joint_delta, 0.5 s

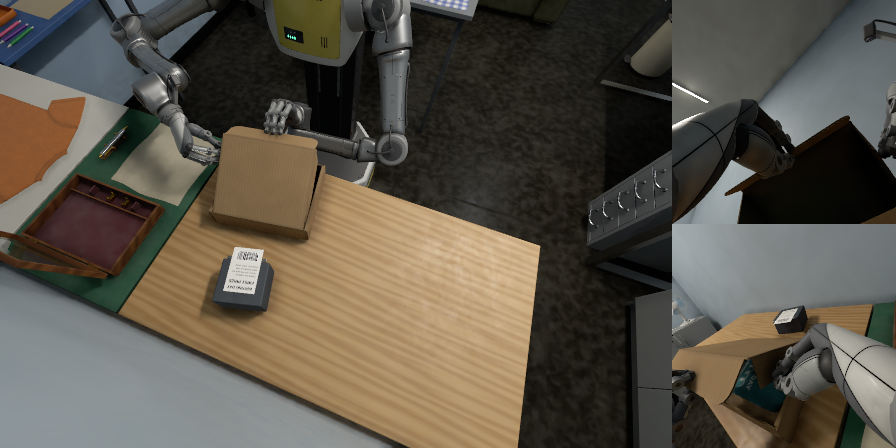R joints 42 60 -43 124 76 -37 66, 585 -80 117, -24 78 -57, 95 30 0, 0, tips 18 44 134, 25 55 136, 7 54 135, -11 55 132. L joints 35 27 -76 112 -93 -92 87, 502 40 159, 99 13 9, 9 1 -100, 0, tips 17 -42 134, 25 -57 135, 7 -58 135, -11 -57 131. Torso joints 581. Base. Camera 996 400 812, -40 -13 -90, -34 94 1

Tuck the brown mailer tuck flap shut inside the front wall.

R485496495500488508493500t500504499i500498499m500500500 L485498487469469489532500t501487495i498508497m500501500r500503499 B500500500
